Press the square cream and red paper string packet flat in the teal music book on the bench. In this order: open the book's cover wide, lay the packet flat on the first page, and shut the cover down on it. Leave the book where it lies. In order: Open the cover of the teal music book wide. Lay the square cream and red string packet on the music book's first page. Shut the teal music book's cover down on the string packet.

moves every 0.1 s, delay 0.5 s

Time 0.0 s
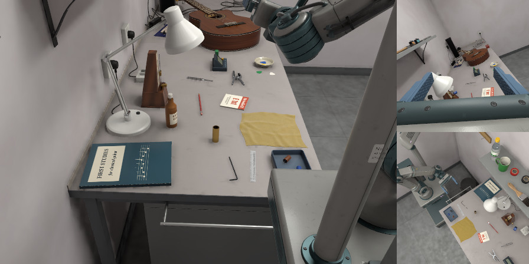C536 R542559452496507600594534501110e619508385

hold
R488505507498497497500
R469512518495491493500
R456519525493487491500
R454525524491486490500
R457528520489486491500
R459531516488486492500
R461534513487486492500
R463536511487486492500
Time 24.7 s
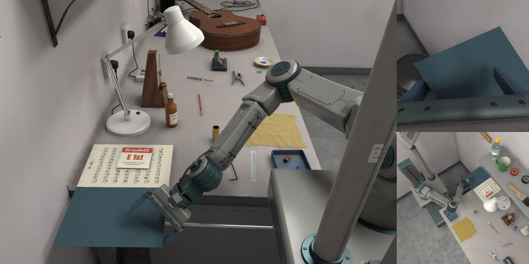C536 R463687392427561469433445549110e563609465

R506459527483513501483
R506463532483512500500
R505467536483512500482
R505472540484512499500
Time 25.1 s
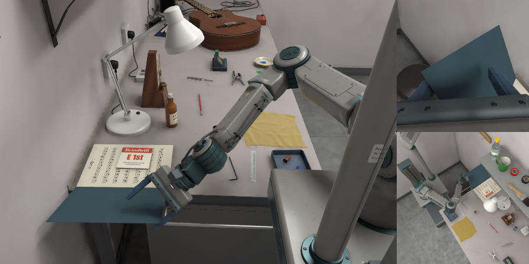C536 R465670394424557470438451561090e569602468

R505476543484512499500
R505482545483512499500
R506488545483512499500
R506495543483510497500
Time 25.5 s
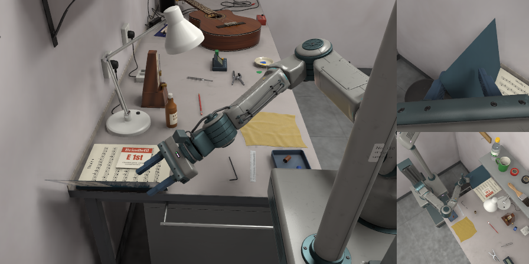C536 R467653405418550471451467581055e584598472

R505501541482508496514
R504507542481507495500
R503512544481506495521
R502516544482506494500
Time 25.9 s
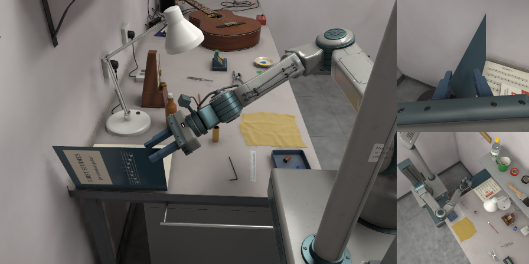C536 R469642425414545475468492595037e599591473

R501521542483506492520
R498527538483506491500
R494533534484506490518
R489538530486506490500
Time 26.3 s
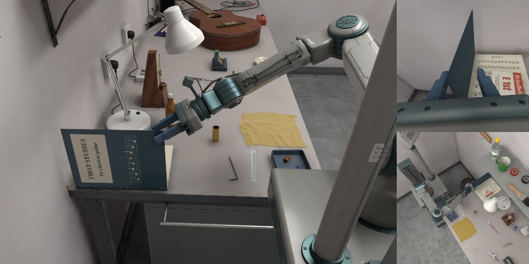C536 R471643440414544474479515596051e601581471

R487540526489506491500
R490538521493504494500
R495534518
R499527517
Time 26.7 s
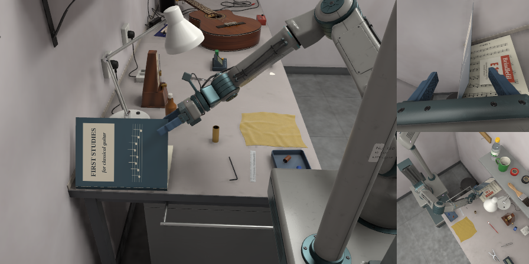C536 R471651457416545470489541590091e587567466

R501520518
R502511520
R503504519
R503500513
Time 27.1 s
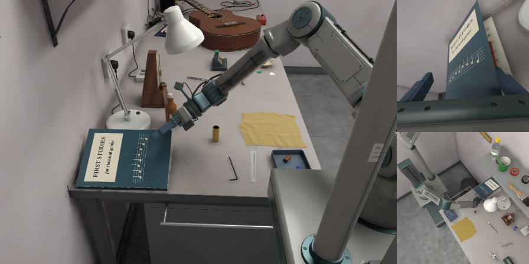C536 R467667468420550467502556583110e572575465

hold
R500500500
hold
R501497499501500500500
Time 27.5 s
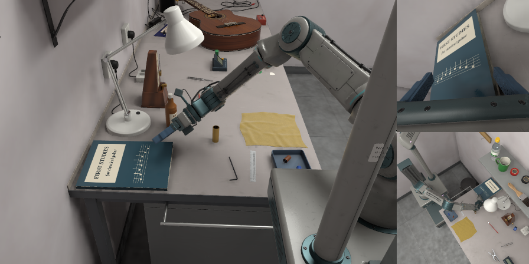C536 R467676475420551467502557582110e569583466

R509483496505498503500
R518468492510496506500e532474503
R526464489513495508500
R528470484514495508500
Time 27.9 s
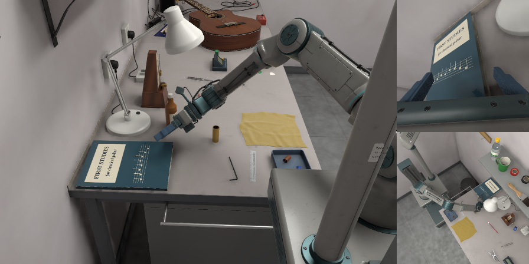C536 R468677479420551467502556583110e569584466

R529477482514494507500
R530480480514494507500
R531482479513494507500
R529483480512495507500
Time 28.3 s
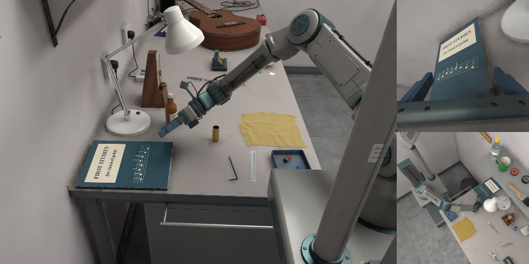C536 R472668477418549470497548587110e575578467

R518489487508497505500
R507496495503498502500
hold
hold
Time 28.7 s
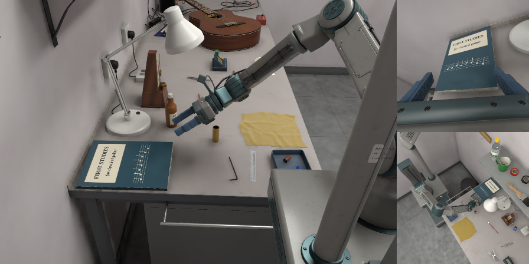C536 R484658469415546473485529595110e593570468

hold
hold
hold
hold
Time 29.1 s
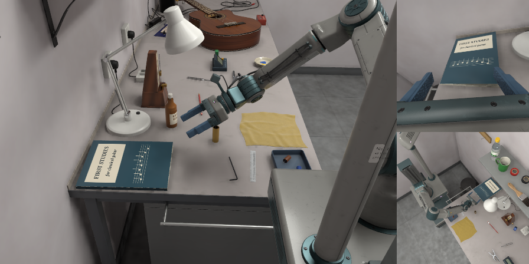C536 R490654465414544474480519596110e606570467

hold
hold
hold
hold
